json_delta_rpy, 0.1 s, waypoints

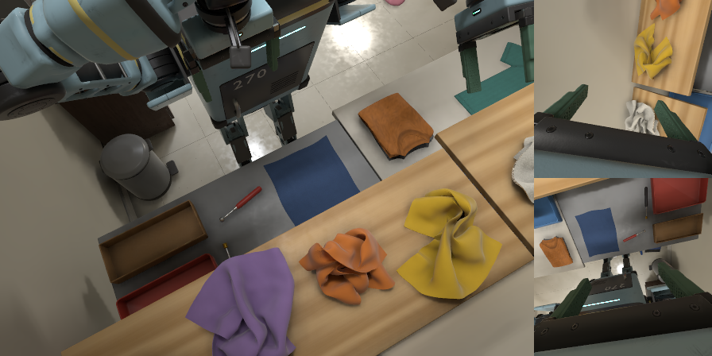R 269 -130 616, 0 0 -100, 0 -100 0, 110. L 477 223 605, 83 -24 -50, -48 12 -87, 110. Base. Camera 610 -234 1045, -35 13 -93, 47 88 -6

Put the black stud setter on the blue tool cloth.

{"right": {"position": {"x": -0.1, "y": 0.0, "z": -0.2}}, "left": {"position": {"x": -41.8, "y": 28.8, "z": -40.2}, "rotation": {"roll": 1.9, "pitch": 13.5, "yaw": 7.0}}, "base": {"forward": -0.4, "left": 0.0, "turn_left": 0.0}}
